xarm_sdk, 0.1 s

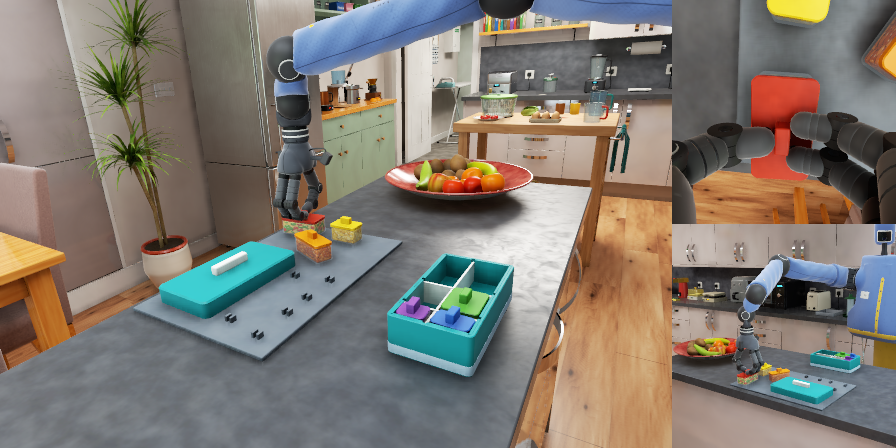R 998 -34 52, 1 0 -100, -29 96 -1, 10, tips 0 -19 158, 15 14 160, -15 13 160. Base. Camera 212 581 387, 69 -64 -34, -69 -72 -6
arm.set_servo_cartesian([998.2, -33.9, 51.7, -179.6, 0.5, -162.9])
arm.set_gripper_position(54)
arm.move_thumb(0.0, -18.7, 158.4)
arm.move_index(15.2, 14.1, 160.1)
arm.move_middle(-15.2, 12.9, 160.5)
base.move(0.0, 0.0, 0.0)

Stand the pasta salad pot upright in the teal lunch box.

arm.set_servo_cartesian([998.5, -34.3, 51.6, -179.6, 0.5, -162.9])
arm.set_gripper_position(0)
arm.move_thumb(0.0, -6.9, 152.4)
arm.move_index(15.2, 6.6, 155.5)
arm.move_middle(-15.2, 6.6, 155.9)
base.move(-0.1, 0.0, 0.0)
